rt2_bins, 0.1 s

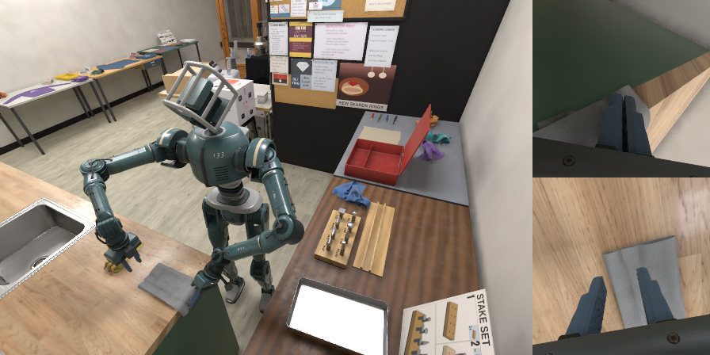R 488 -175 180, 0 0 -100, -99 14 0, 34. L 501 66 54, 66 -38 -65, 67 -9 73, 2. Base. Camera 844 551 1005, -74 -30 -61, -33 94 -7

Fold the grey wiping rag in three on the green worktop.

0 128 128 128 128 128 128 176 128 129 129 129 132 130 255 128 128 128
